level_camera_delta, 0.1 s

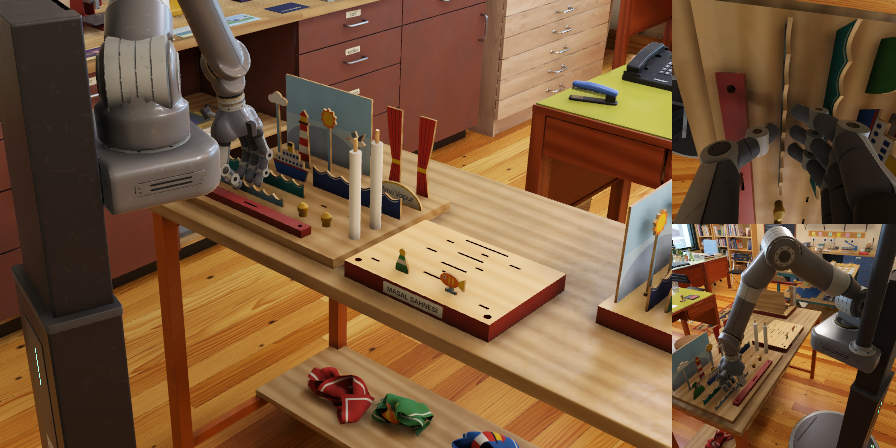R -208 860 1993, 8 99 9, 68 -12 72, 14, tips 0 -20 176, 30 17 178, 0 18 178, -30 17 178. Base. Camera 917, 0 44 90, 100 0 0

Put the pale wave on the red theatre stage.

R500510499500500500499t500500499i500500500m500500500r500500500 B500500500
